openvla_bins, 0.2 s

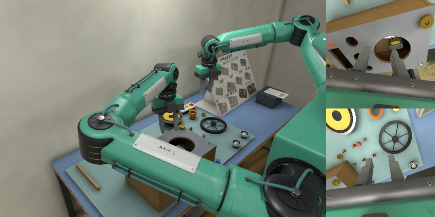R 197 -84 1109, 0 86 51, 89 -23 39, 31. L 23 75 906, 7 95 31, 95 -16 27, 42. Base. Camera 716, 0 -86 -51

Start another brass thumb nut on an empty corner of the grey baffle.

142 116 144 128 128 128 72 135 113 163 119 111 114 97 128 128 128
